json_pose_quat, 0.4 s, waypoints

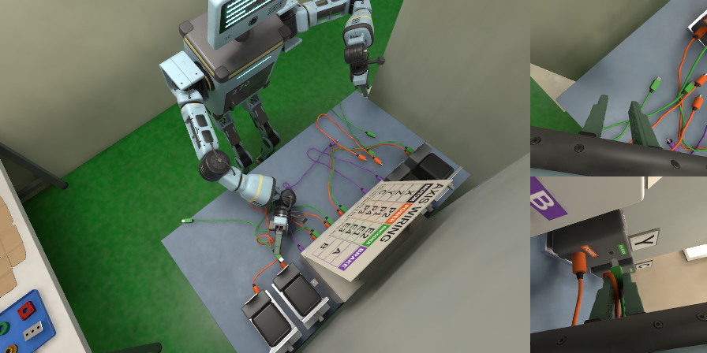R 710 -377 99, 65 -76 -5, 0 -7 100, 14. L 448 378 172, 34 25 -91, 58 -82 0, 31. Base. Camera 893 -495 1198, -37 23 -90, 64 76 -7
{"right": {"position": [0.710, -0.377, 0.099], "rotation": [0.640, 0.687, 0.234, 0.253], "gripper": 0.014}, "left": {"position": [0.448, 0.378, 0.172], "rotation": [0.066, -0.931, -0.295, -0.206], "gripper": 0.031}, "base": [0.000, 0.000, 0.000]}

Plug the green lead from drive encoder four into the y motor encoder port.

{"right": {"position": [0.713, -0.401, 0.092], "rotation": [0.635, 0.689, 0.236, 0.256], "gripper": 0.000}, "left": {"position": [0.448, 0.379, 0.172]}}
